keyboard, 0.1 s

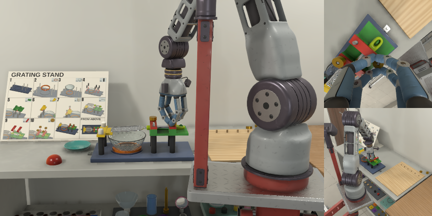R 38 308 1156, 0 100 0, 75 0 -66, 0, tips 18 -11 146, 18 0 141, -18 10 147, -18 -1 141. Base. Camera 1281, 0 22 97, 100 0 0

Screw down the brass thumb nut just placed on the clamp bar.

> z17 index 0 1 0 ring 0 -1 0
